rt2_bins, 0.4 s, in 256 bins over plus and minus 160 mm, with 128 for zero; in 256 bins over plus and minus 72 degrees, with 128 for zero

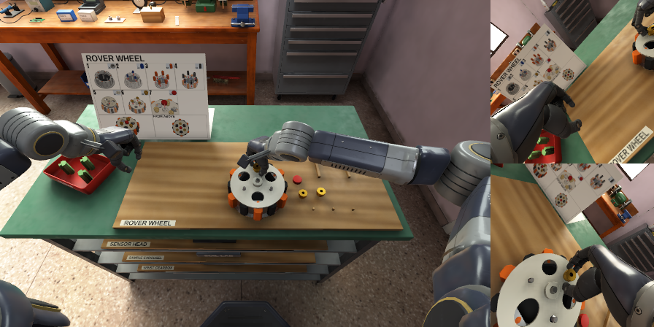R 516 -38 96, -1 -1 -100, 90 44 -1, 28, tips 16 25 124, 24 68 125, 6 68 125, -10 41 57, -22 41 52. L 474 297 174, 0 0 -100, -96 26 0, 17, tips 15 -25 124, 15 -69 126, 6 -43 74, -10 -40 66, -21 -39 59. Base. Head 0 52. Camera 109 1 637, 61 0 -79, 0 -100 0

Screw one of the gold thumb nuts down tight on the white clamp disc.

0 128 128 128 129 128 183 179 128 128 128 128 128 128 128 128 128 128 127 131 129 126 130 128 128 128 128 128 128 210 128 128 128 128 128 128 128 128 128 128 128 128 128 128 128 128 128 128 128 128
